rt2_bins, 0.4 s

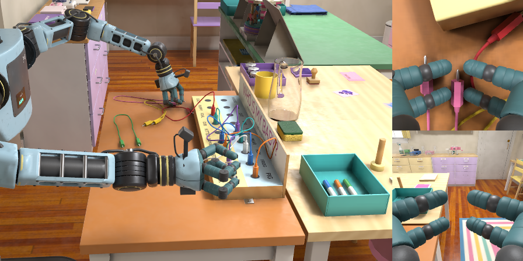R 641 -459 226, 100 0 0, 0 -100 0, 19, tips 19 -18 109, 19 18 109, -19 18 109, -19 -18 109. L 570 429 0, 35 -9 -93, -26 -97 0, 11, tips 19 13 109, 19 -14 109, -19 -15 108, -19 15 108. Base. Camera 461 -1283 696, 10 90 -42, 100 -9 2

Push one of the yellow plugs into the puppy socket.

0 128 128 128 128 128 128 212 128 128 128 128 128 128 128 128 128 128 128 128 128 128 128 128 128 128 255 128 123 128 128 133 128 128 127 128 128 129 128 128 128 128
